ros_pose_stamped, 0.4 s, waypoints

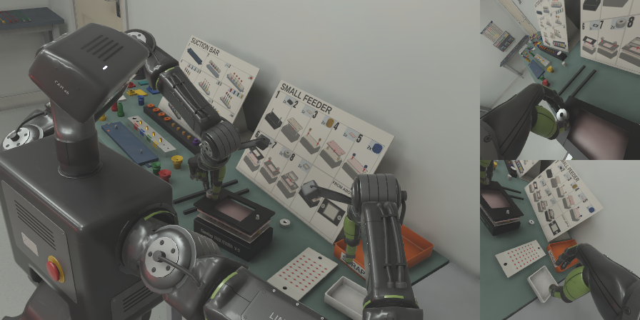R 381 -328 963, 1 1 -100, 90 43 1, 40, tips 15 19 124, 23 74 125, 6 74 125, -10 40 66, -21 40 59. L 385 50 911, 1 0 -100, -49 -87 -1, 19, tips 15 -29 124, 24 -63 124, 6 -64 124, -10 -43 56, -22 -42 51. Base. Camera -315 -624 1563, 66 56 -50, 67 -74 5
right_pose: {position: {x: 0.3814, y: -0.3277, z: 0.9628}, orientation: {x: 0.534, y: 0.846, z: 0.004, w: 0.001}}
right_gripper: {position: 0.0402}
right_thumb: {thumb_x: 0.0150, thumb_y: 0.0191, thumb_z: 0.1245}
right_index: {index_x: 0.0232, index_y: 0.0742, index_z: 0.1253}
right_middle: {middle_x: 0.0060, middle_y: 0.0744, middle_z: 0.1249}
right_ring: {ring_x: -0.0096, ring_y: 0.0404, ring_z: 0.0656}
right_little: {little_x: -0.0210, little_y: 0.0396, little_z: 0.0591}
left_pose: {position: {x: 0.3847, y: 0.0503, z: 0.9111}, orientation: {x: -0.967, y: 0.254, z: -0.003, w: 0.003}}
left_gripper: {position: 0.0195}
left_thumb: {thumb_x: 0.0154, thumb_y: -0.0291, thumb_z: 0.1240}
left_index: {index_x: 0.0238, index_y: -0.0632, index_z: 0.1243}
left_middle: {middle_x: 0.0063, middle_y: -0.0640, middle_z: 0.1245}
left_ring: {ring_x: -0.0100, ring_y: -0.0429, ring_z: 0.0558}
left_little: {little_x: -0.0219, little_y: -0.0421, little_z: 0.0507}
base: {forward: 0.0000, left: 0.0000, turn_left: 0.000}

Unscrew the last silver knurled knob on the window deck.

right_pose: {position: {x: 0.3818, y: -0.3274, z: 0.9630}, orientation: {x: 0.534, y: 0.845, z: 0.004, w: 0.001}}
right_gripper: {position: 0.0401}
right_thumb: {thumb_x: 0.0149, thumb_y: 0.0192, thumb_z: 0.1245}
right_index: {index_x: 0.0233, index_y: 0.0749, index_z: 0.1252}
right_middle: {middle_x: 0.0060, middle_y: 0.0743, middle_z: 0.1248}
right_ring: {ring_x: -0.0096, ring_y: 0.0404, ring_z: 0.0649}
right_little: {little_x: -0.0216, little_y: 0.0395, little_z: 0.0585}
left_pose: {position: {x: 0.3856, y: 0.0535, z: 0.9112}, orientation: {x: -1.000, y: -0.015, z: -0.003, w: 0.005}}
left_gripper: {position: 0.0043}
left_thumb: {thumb_x: 0.0166, thumb_y: -0.0517, thumb_z: 0.1159}
left_index: {index_x: 0.0225, index_y: -0.0562, index_z: 0.1224}
left_middle: {middle_x: 0.0056, middle_y: -0.0549, middle_z: 0.1214}
left_ring: {ring_x: -0.0101, ring_y: -0.0425, ring_z: 0.0560}
left_little: {little_x: -0.0215, little_y: -0.0420, little_z: 0.0509}
base: {forward: 0.0001, left: 0.0002, turn_left: 0.000}
